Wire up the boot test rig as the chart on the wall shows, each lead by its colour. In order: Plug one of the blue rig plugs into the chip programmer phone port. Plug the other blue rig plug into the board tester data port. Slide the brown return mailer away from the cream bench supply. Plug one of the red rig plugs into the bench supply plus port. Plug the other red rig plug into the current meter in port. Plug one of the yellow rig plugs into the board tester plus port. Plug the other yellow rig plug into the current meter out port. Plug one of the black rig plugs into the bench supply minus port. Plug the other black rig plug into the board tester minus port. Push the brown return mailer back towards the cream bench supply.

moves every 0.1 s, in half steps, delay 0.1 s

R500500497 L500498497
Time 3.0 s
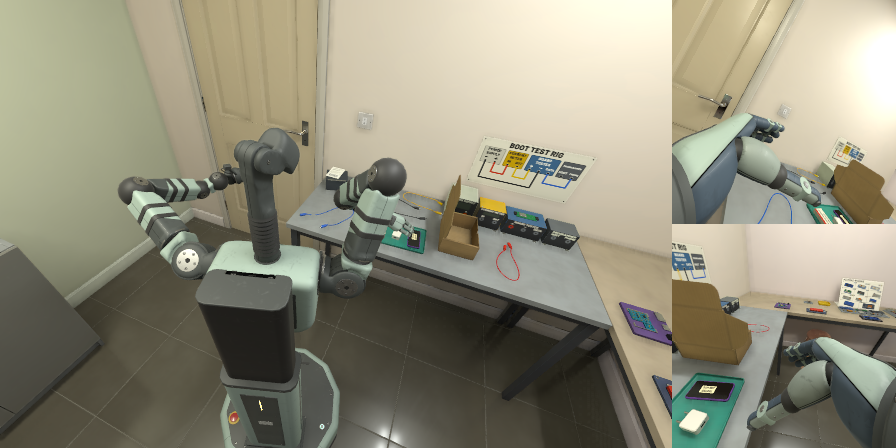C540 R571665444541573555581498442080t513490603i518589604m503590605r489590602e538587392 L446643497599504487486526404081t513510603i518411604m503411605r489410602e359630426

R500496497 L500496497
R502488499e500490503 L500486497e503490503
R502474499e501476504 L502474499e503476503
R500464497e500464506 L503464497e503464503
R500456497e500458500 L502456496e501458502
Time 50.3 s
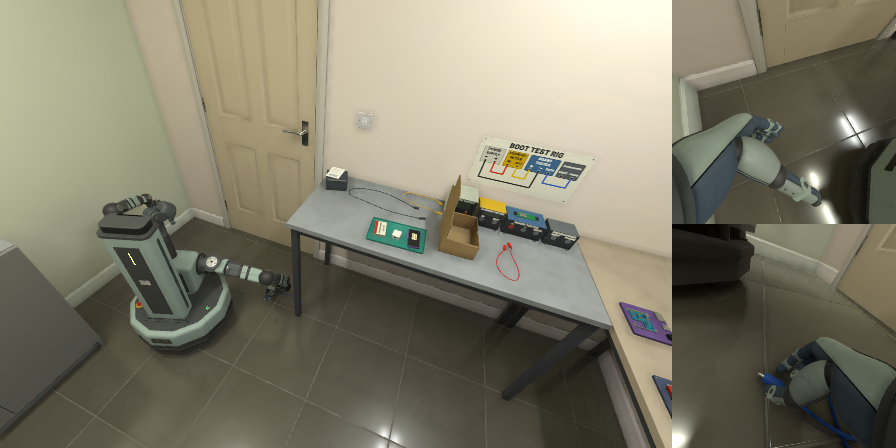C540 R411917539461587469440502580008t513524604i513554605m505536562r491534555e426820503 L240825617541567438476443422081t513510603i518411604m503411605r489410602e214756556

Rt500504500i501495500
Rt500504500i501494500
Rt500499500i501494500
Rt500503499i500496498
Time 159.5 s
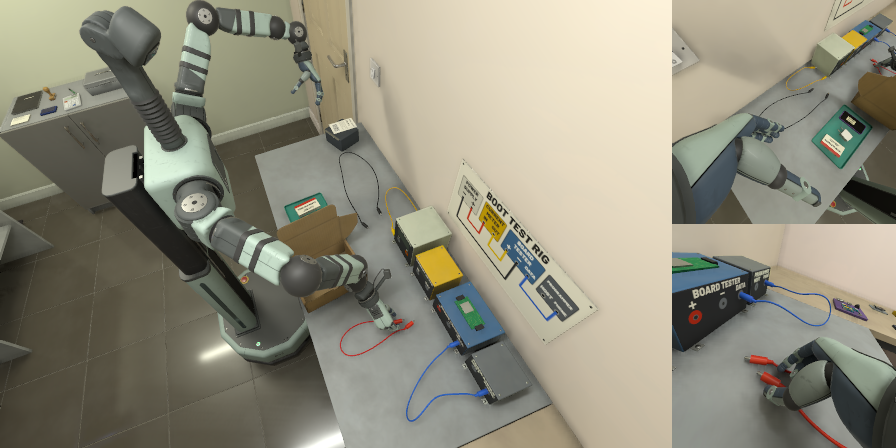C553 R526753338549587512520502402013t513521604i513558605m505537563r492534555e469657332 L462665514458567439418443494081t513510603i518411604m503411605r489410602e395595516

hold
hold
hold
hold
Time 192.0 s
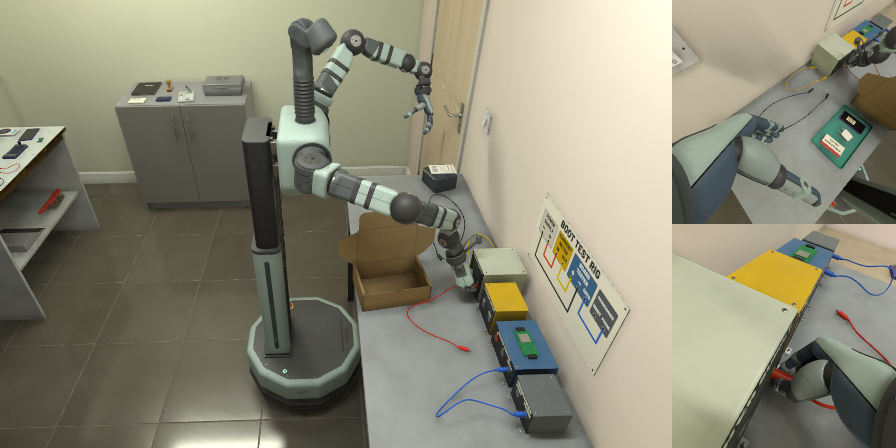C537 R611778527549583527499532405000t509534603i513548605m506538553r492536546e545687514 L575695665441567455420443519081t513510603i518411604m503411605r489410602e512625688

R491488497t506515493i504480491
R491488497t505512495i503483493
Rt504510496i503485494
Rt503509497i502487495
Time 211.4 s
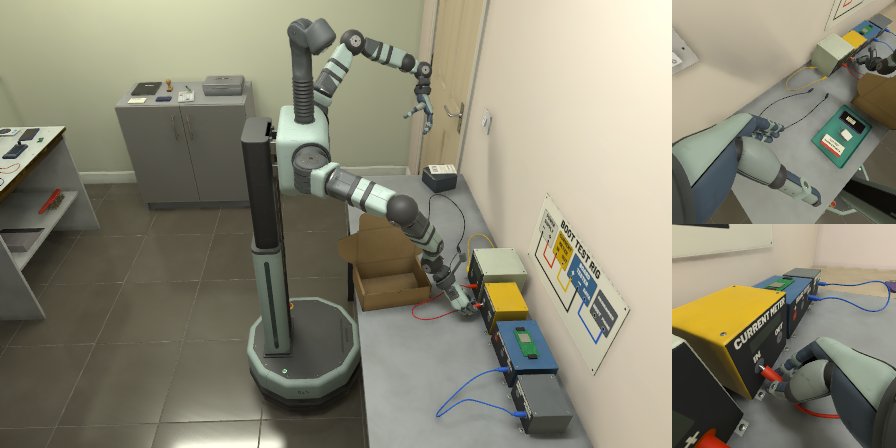C537 R607781506570570514507514401003t513527605i513548606m505536562r492534555e542686508 L575695665441567455420443519081t513510603i518411604m503411605r489410602e512625688

Rt501511497i502490497m500500497
Rm500500497r500500498
Rr500500498
hold
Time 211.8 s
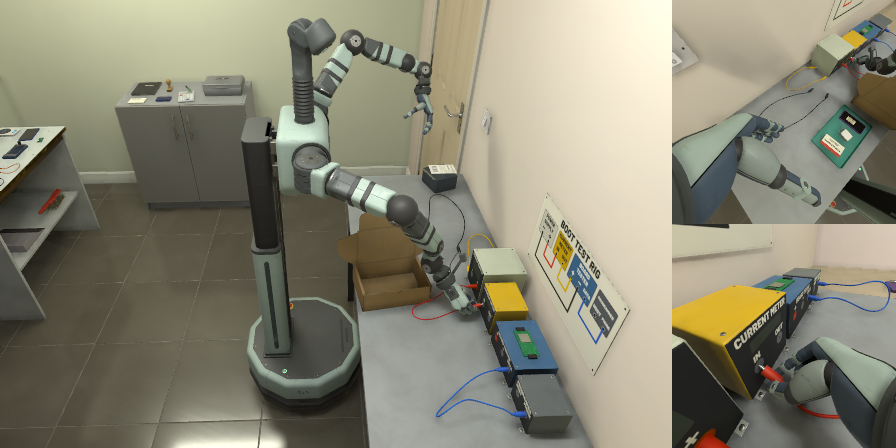C537 R607781506570570514507514401002t513528605i514548606m505537558r492534552e542686508 L575695665441567455420443519081t513510603i518411604m503411605r489410602e512625688

Rt501509497m500500497r500500498
hold
R494496500500500506500
R489494499500500513500m500501498r500501498
R483492499500500519500
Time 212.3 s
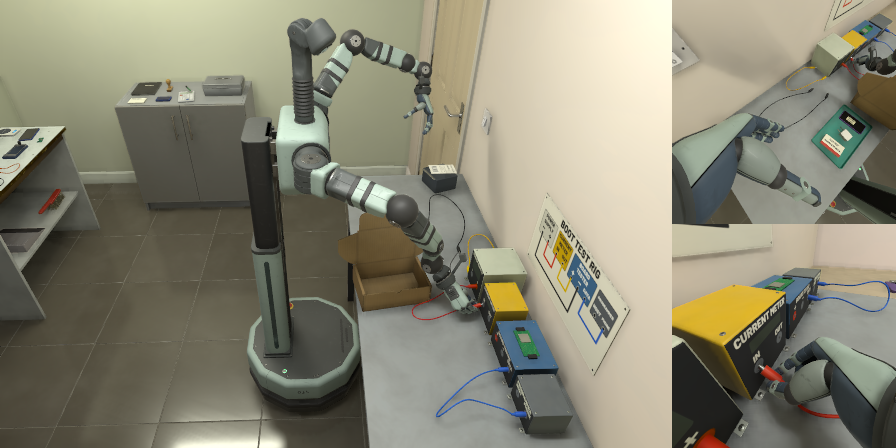C537 R607780506568572514506514401002t513528604i514548606m505537555r492534550e542685508 L575695665441567455420443519081t513510603i518411604m503411605r489410602e512625688

R481488500499500525500
R479488498499500530500
R480488498499498530500
R481490500498498528500
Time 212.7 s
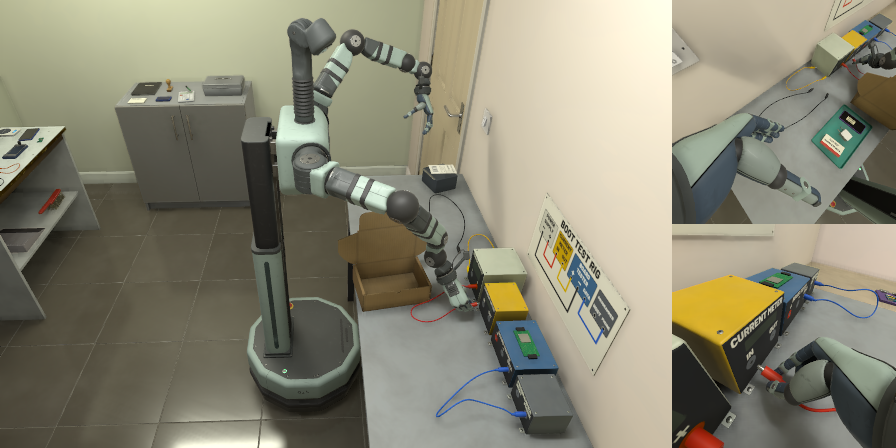C537 R603779506554583514504514401002t513528604i514548606m505538554r492535548e542681508 L575695665441567455420443519081t513510603i518411604m503411605r489410602e512625688

R481488500499500530500
R479490500499500530500
R481490500499500530500
R479490500499500530500
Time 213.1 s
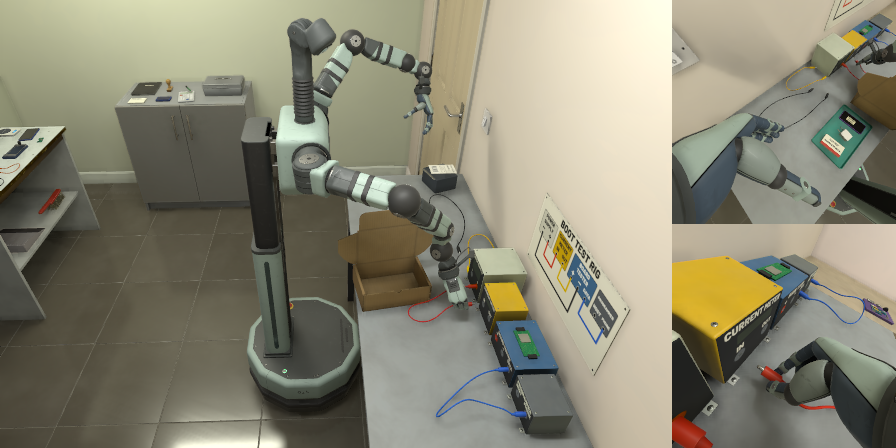C537 R598777506535593514502514401002t513528604i514548606m505538554r492535548e543678510 L575695665441567455420443519081t513510603i518411604m503411605r489410602e512625688

R481490500500500527500
R483492499500500521500
R487494498499500517500
hold
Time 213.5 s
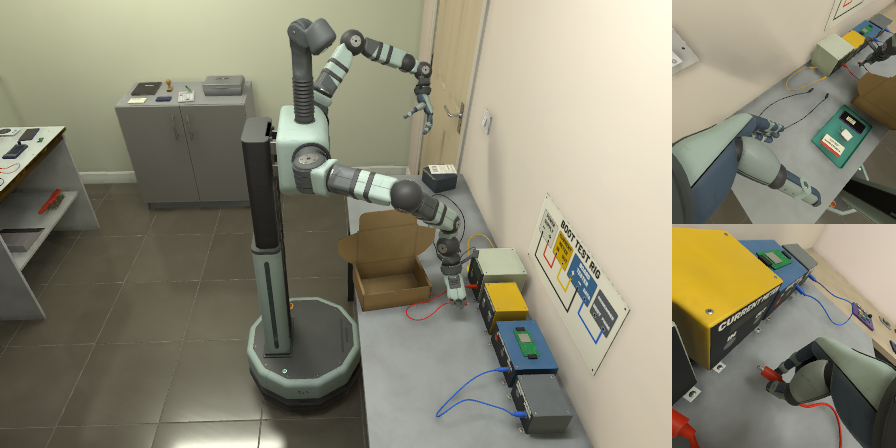C537 R594776505518597513499514401002t513528604i514548606m505538554r492535548e545677513 L575695665441567455420443519081t513510603i518411604m503411605r489410602e512625688

hold
hold
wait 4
R498500499
Rt503509498r500501499
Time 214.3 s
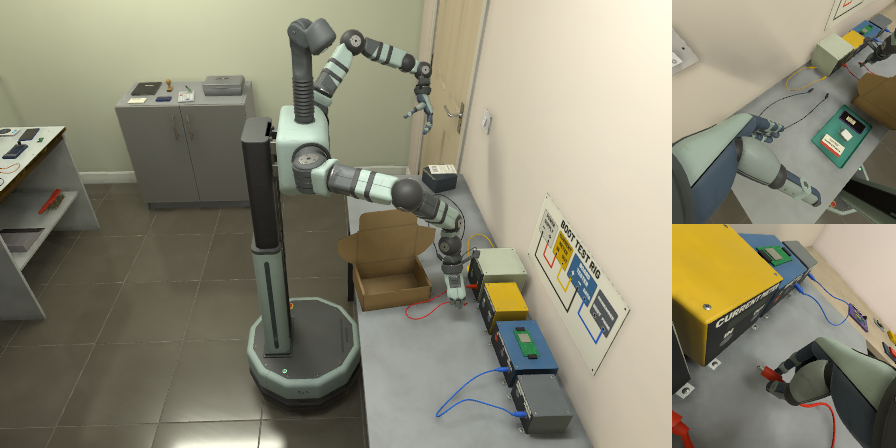C537 R594776505515598513499513401002t513528604i514548606m505538554r492535548e545677514 L575695665441567455420443519081t513510603i518411604m503411605r489410602e512625688

hold
hold
hold
R500498500499500498500
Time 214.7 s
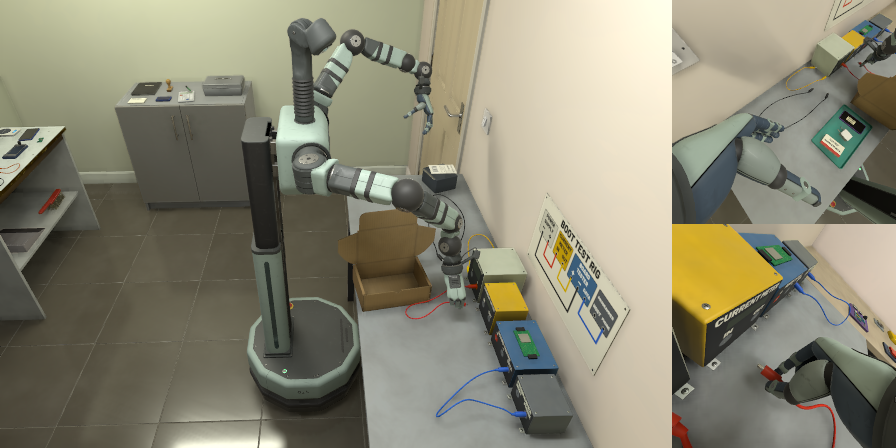C537 R594776505515598513499513401002t514527605i514548606m505538554r492536547e545677514 L575695665441567455420443519081t513510603i518411604m503411605r489410602e512625688

R504498501500500494500
R507500502501500491500
R509500501501500491500
R508500500500500492500
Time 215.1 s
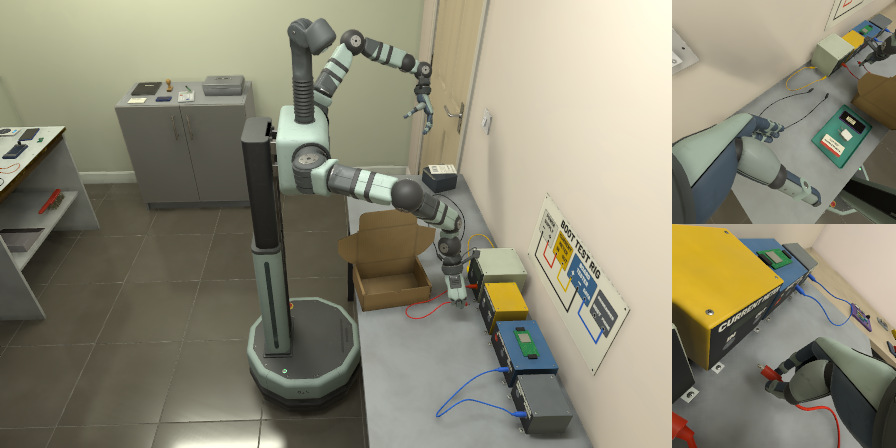C537 R596776505520597513499514401002t514527605i514548606m505538554r492536547e545677513 L575695665441567455420443519081t513510603i518411604m503411605r489410602e512625688

R508498500500500492500
R509500501501500491500
R509500501501500491500
R508500500500500492500
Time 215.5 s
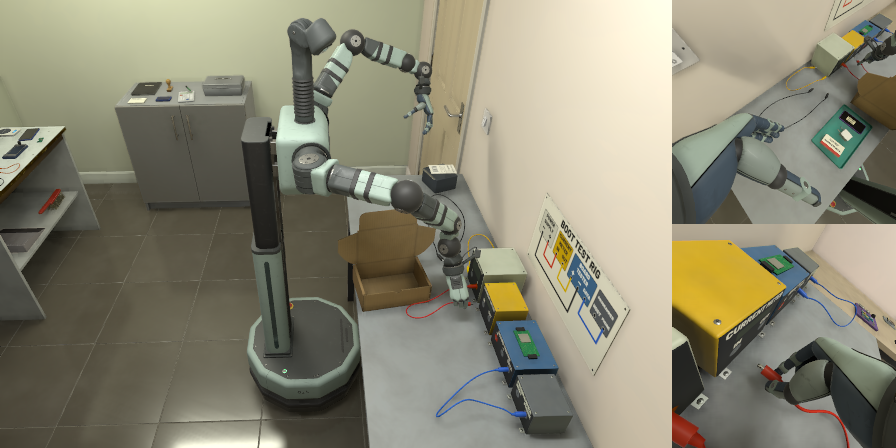C537 R598777505526596514500514401002t514527605i514548606m505538554r492536547e545678512 L575695665441567455420443519081t513510603i518411604m503411605r489410602e512625688

R506500500500500492500
R509500501501500489500t501509497
R509500501501500491500
R508498500500500492500
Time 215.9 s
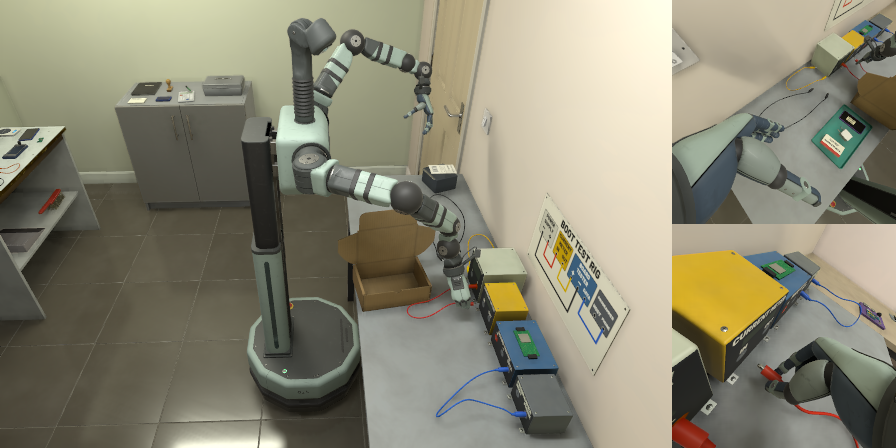C537 R601777506532594514501514401002t514527605i514548606m505538554r492536547e544678512 L575695665441567455420443519081t513510603i518411604m503411605r489410602e512625688

R508500500500500492500
R507500502501500491500
R508500500501500491500
R509498501500500492500
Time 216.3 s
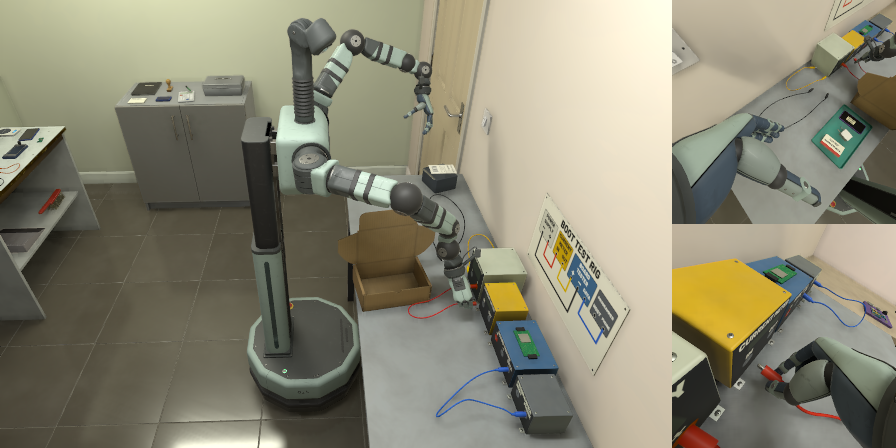C537 R603777506538592514502515401002t514527605i514547606m505538554r492536547e544679512 L575695665441567455420443519081t513510603i518411604m503411605r489410602e512625688

R508500500500502492500
R509500501500500492500
R509500501500500494500
R509498501
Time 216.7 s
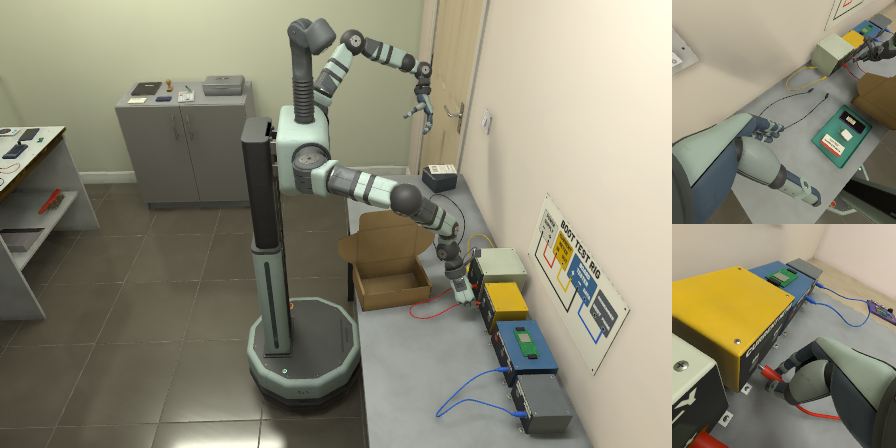C537 R606777506542590514502514401002t514527605i514547606m505538554r492536547e544680512 L575695665441567455420443519081t513510603i518411604m503411605r489410602e512625688

R509498501
R509498503
hold
R507496504
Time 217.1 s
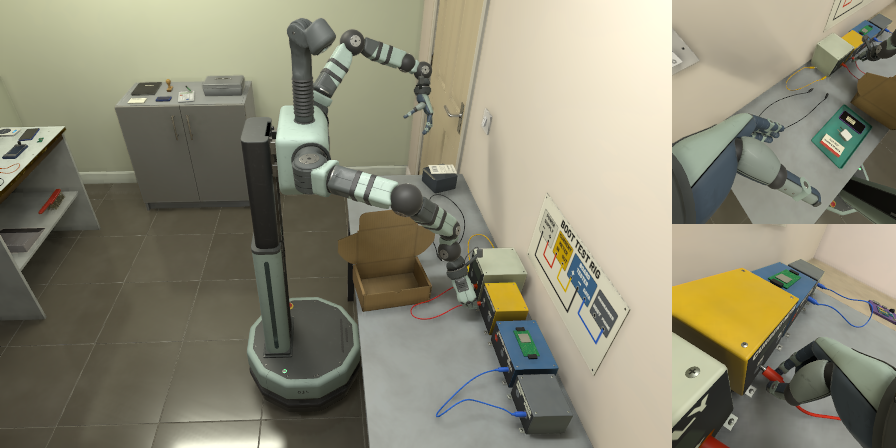C537 R607777506543589514502514401002t512528604i514547606m505538554r492536547e545680513 L574695665441567455420443519081t513510603i518411604m503411605r489410602e512625688

R495498497
R491500497
hold
hold
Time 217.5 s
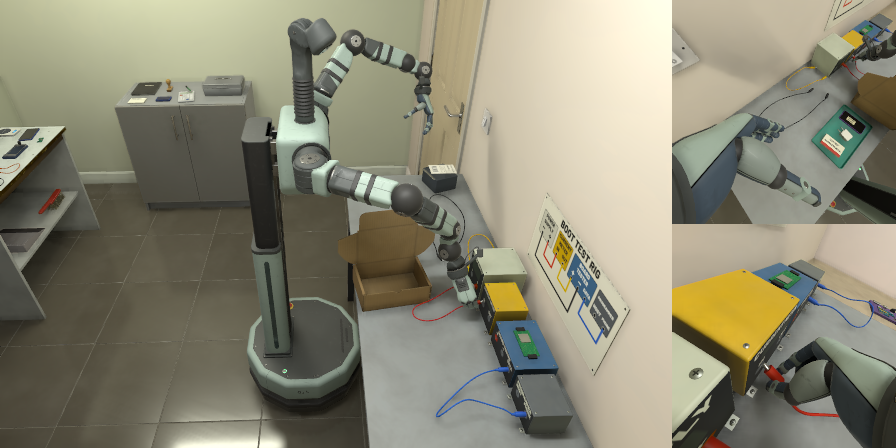C537 R607777506543589514502514401001t513528604i514547606m505538554r492536547e545680513 L575695665441567455420443519081t513510603i518411604m503411605r489410602e512625688

hold
hold
R494496500
R487496500
R483496499
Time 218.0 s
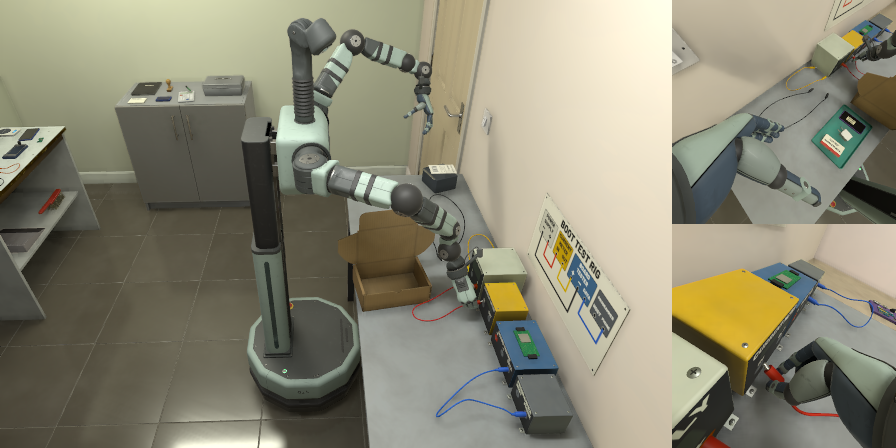C537 R606777506543589514502514401001t513528604i514547606m505538554r492536547e544680512 L575695665441567455420443519081t513510603i518411604m503411605r489410602e512625688

R480498498
R483498499
R487498498
R492498500
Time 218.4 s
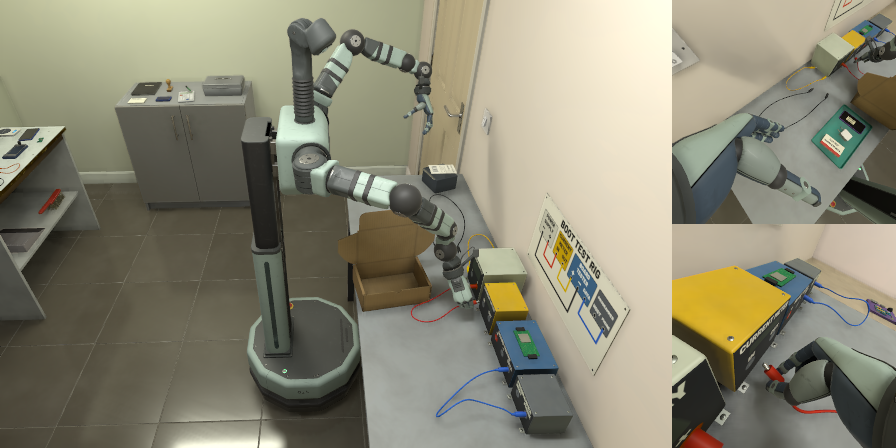C537 R603777506543589514502514401001t513528604i514547606m505538554r492536547e543679510 L574695665441567455420443519081t513510603i518411604m503411605r489410602e512625688

hold
hold
hold
hold
R500498500500498506500
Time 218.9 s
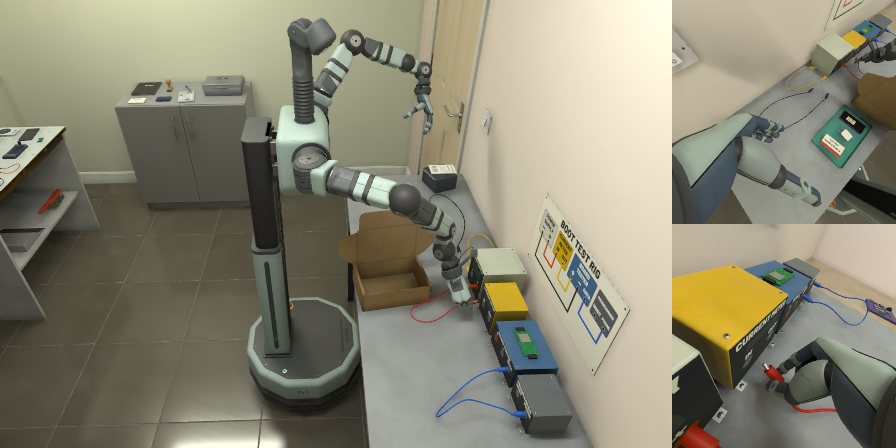C537 R603777506543589514502514401001t513528604i514547606m505538554r492536547e543679510 L575695665441567455420443519081t513510603i518411604m503411605r489410602e512625688

R506500500499494517500
R513498500499490523500
R513500502499488525500
R513498502499488525500
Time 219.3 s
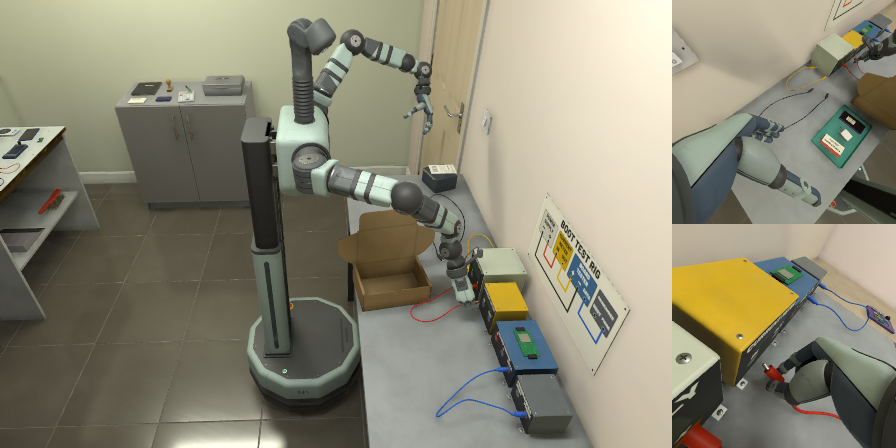C537 R605777506528595516506514401001t513528604i514547606m505538554r492536547e546679515 L575695665441567455420443519081t513510603i518411604m503411605r489410602e512625688

R511498501500492519500
R511498501500494513500
R508500500
R507498502
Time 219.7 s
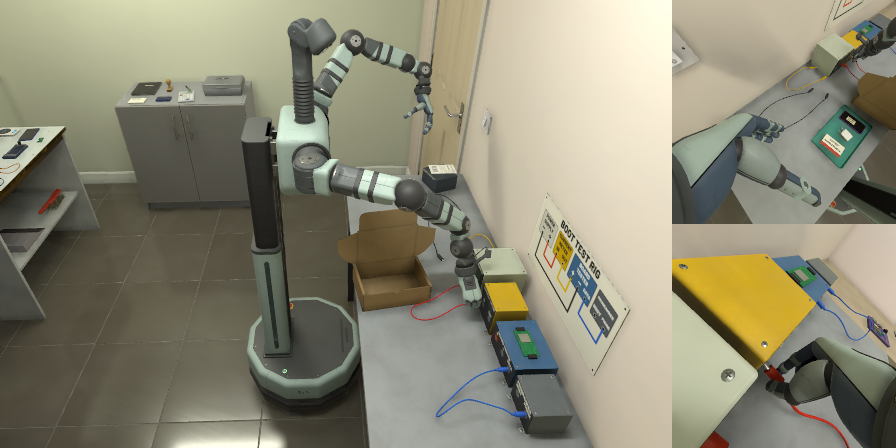C537 R607778506517597516509515402001t513528604i514547606m505538554r492536547e548681520 L575695665441567455420443519081t513510603i518411604m503411605r489410602e512625688

R507498502
R507496504
R503498503i500492497
Ri500495498
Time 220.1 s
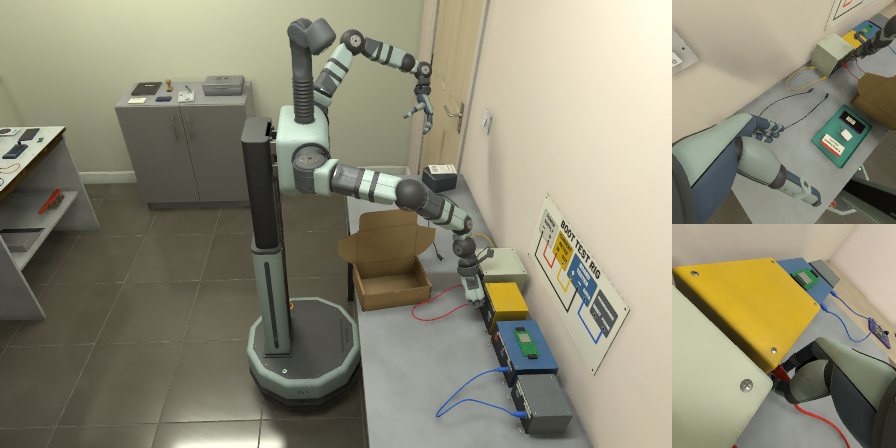C537 R609777507517597516509515402000t514532603i515542604m505538554r492536547e548682521 L575695665441567455420443519081t513510603i518411604m503411605r489410602e512625688

Rt499505499
Rt499503499i500498499
Rt499502500i500499500m500500501r500499501
Rm500499502r500499502
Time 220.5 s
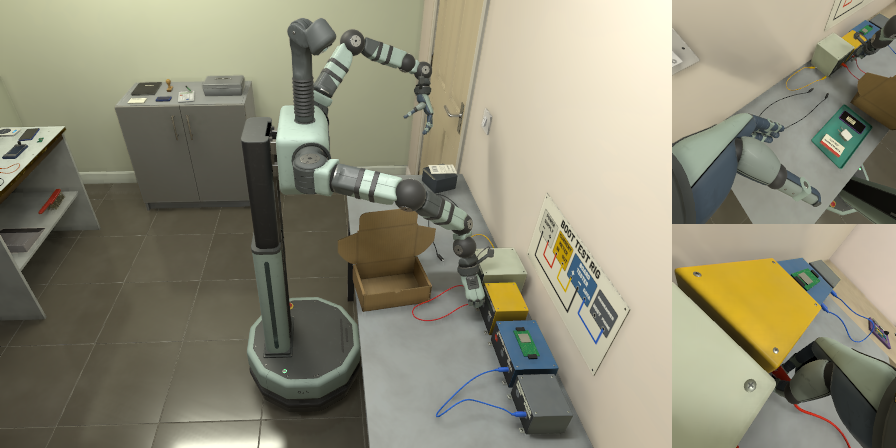C537 R609777507518597516509515402000t513532603i514542604m505538554r492536548e548682521 L575695665441567455420443519081t513510603i518411604m503411605r489410602e512625688

Rt500501500m500500502
Ri500499499m501500500r500501500
Rt500500499m500501498r500501498
Ri500500499
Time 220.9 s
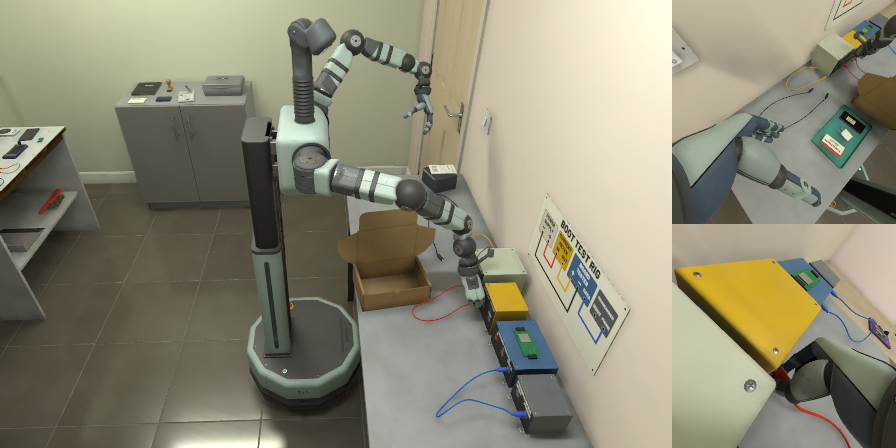C537 R609777507518597516509515402000t513531604i514543604m506538555r492536548e548682521 L575695665441567455420443519081t513510603i518411604m503411605r489410602e512625688

Rt500499500i500501500r500500499
Rt500498500i500502500
Rt500497500i499503500
Rt500494500i499508500m500500501r500499502
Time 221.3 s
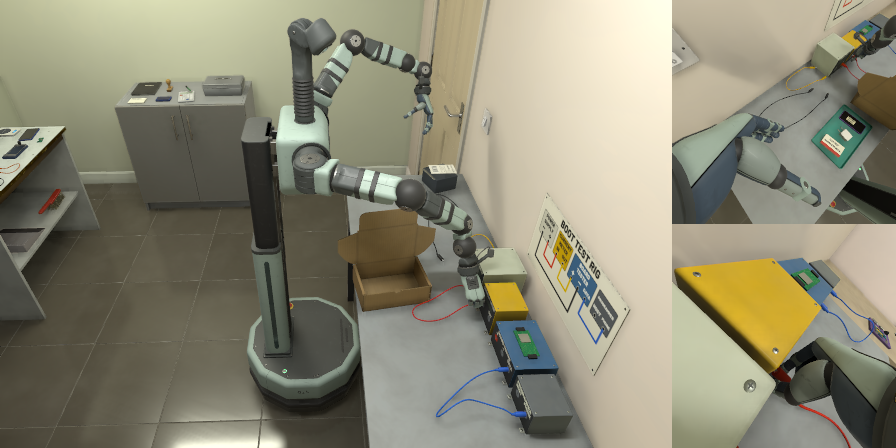C537 R609777507518597516509515402000t512529603i514544604m505538554r492536547e548682521 L575695665441567455420443519081t513510603i518411604m503411605r489410602e512625688

Rt500491501i499512501m500498504r500499504
Rt500493501i499511501m500499504r500498505
Rm500498504r500499505
Rm500499504r500499504
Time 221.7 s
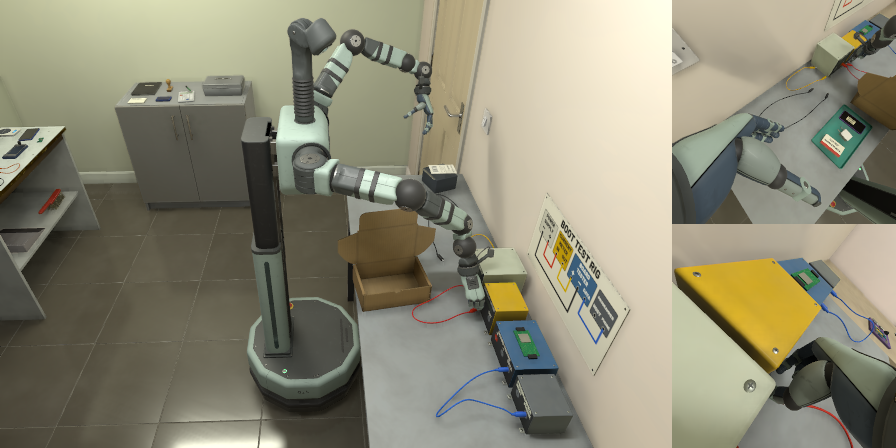C537 R609777507518597516509515402012t512521604i513556605m505537558r492534552e548682521 L575695665441567455420443519081t513510603i518411604m503411605r489410602e512625688

Rr500500503
Ri500501500m500500502
Rm500500502
R493496498501502496500
R489494497501504489500m500501501
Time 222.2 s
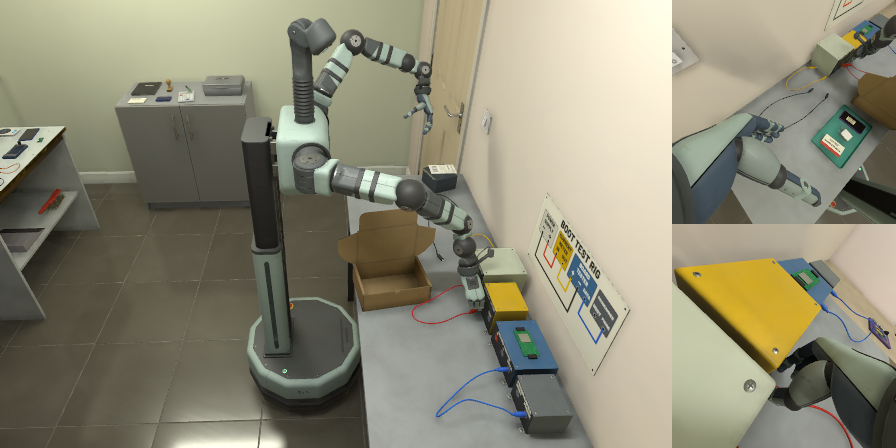C537 R609777507518597516509515402013t512521604i513558605m505536561r492534555e548681521 L575695665441567455420443519081t513510603i518411604m503411605r489410602e512625688

R484490496500506481500m500501501
R478486496501508475500
R474484496503510470500
R476482497503510470500
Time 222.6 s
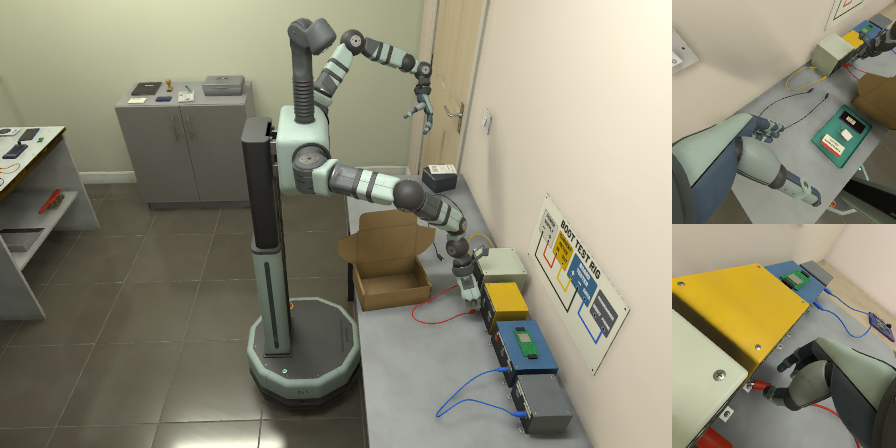C537 R606775506533593516506514401014t512521604i513558605m505536562r492534555e544677512 L575695665441567455420443519081t513510603i518411604m503411605r489410602e512625688

R480486498503508474500
R485490498500506481500
R489496499501504489500
hold
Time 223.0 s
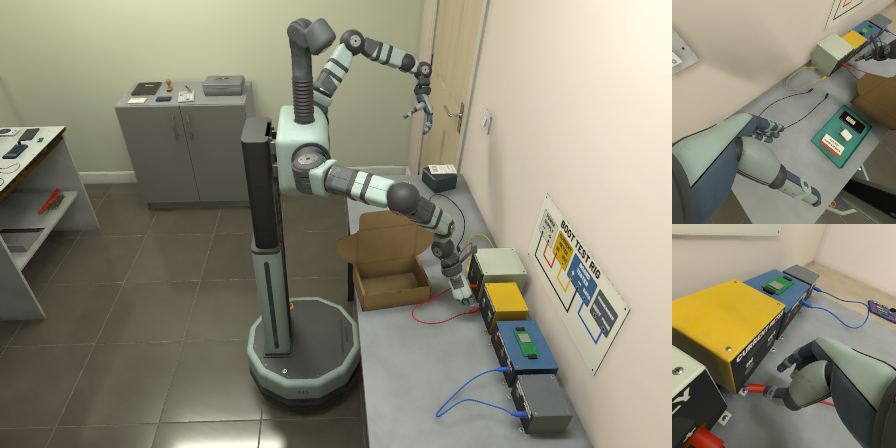C537 R603773506549586515504515401014t512521604i513558605m505536562r492534555e542676507 L574695665441567455420443519081t513510603i518411604m503411605r489410602e512625688

hold
hold
hold
R496500499498494499500
R495502497496488499500
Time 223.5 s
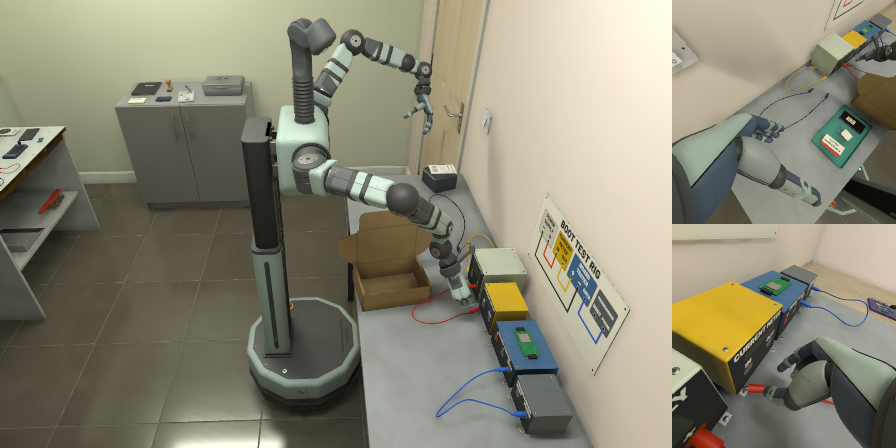C537 R603773506549586515504515401014t512521604i513558605m505536562r492534555e541676507 L575695665441567455420443519081t513510603i518411604m503411605r489410602e512625688

R493506496493478498500
R493508496491472497500
R493510496491468497500
R493510496491466499500
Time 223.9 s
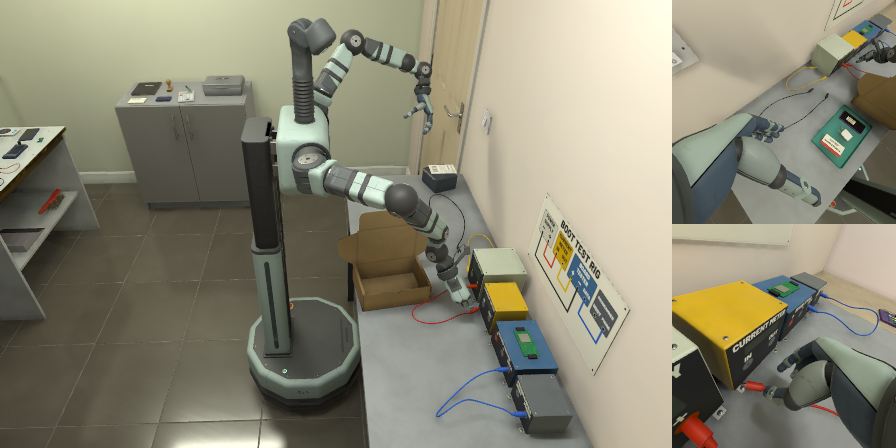C537 R602775505548586518520509403014t512521604i513558605m505536562r492534555e539675504 L575695665441567455420443519081t513510603i518411604m503411605r489410602e512625688

R493512496491466499500
R493510496491468497500
R493508496493474496500
R495504497495482497500
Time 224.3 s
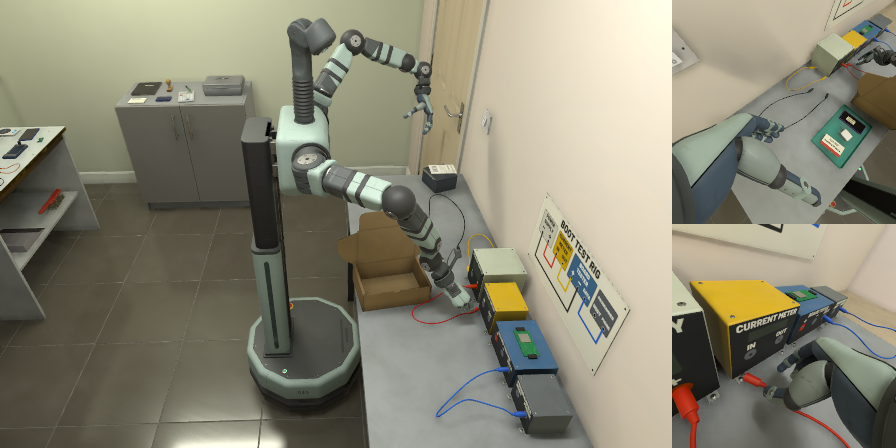C537 R600777504544587524543503410014t512521604i513558605m505536562r492534555e538675501 L575695665441567455420443519081t513510603i518411604m503411605r489410602e512625688

hold
hold
hold
hold
hold
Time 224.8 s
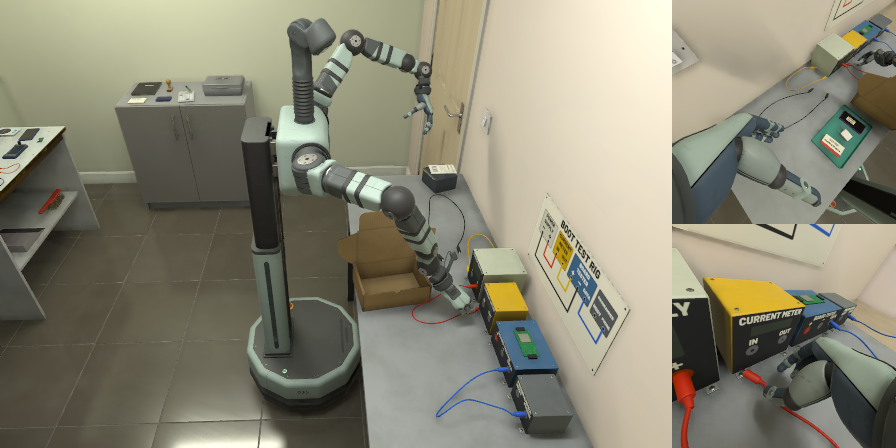C537 R600778504543587525548501412014t512521604i513558605m505536562r492534555e537674501 L575695665441567455420443519081t513510603i518411604m503411605r489410602e512625688

R506506505
R517514509
R529520512
R531524513
R525522513
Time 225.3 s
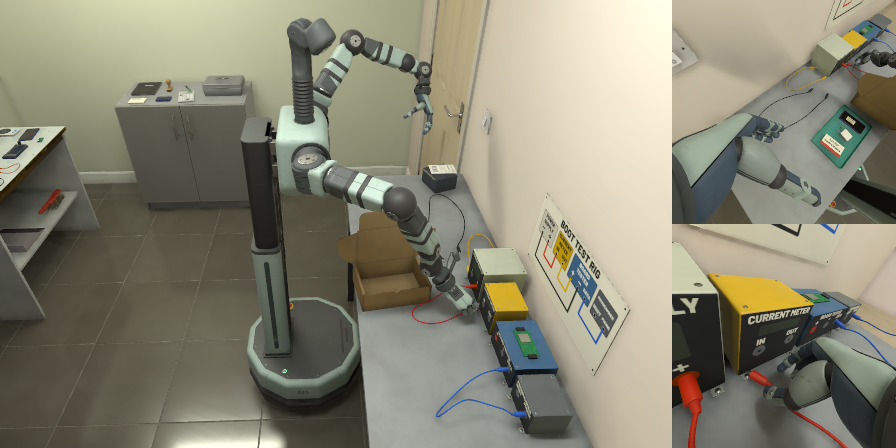C537 R605781506543587525548501412014t512521604i513558605m505536562r492534555e541679506 L575695665441567455420443519081t513510603i518411604m503411605r489410602e512625688

R513514509
R503506503
hold
hold
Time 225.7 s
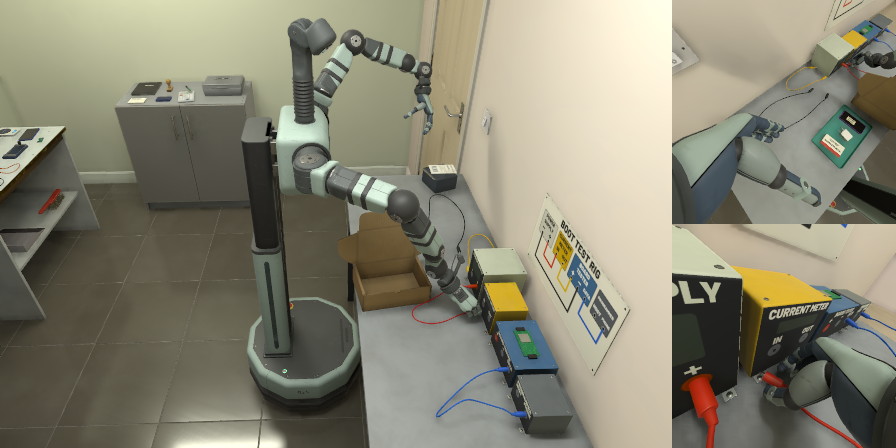C537 R607784507543587525548501412014t512521604i513558605m505536562r492534555e542682508 L575695665441567455420443519081t513510603i518411604m503411605r489410602e512625688

hold
hold
R500502500
R500504500
R500508500
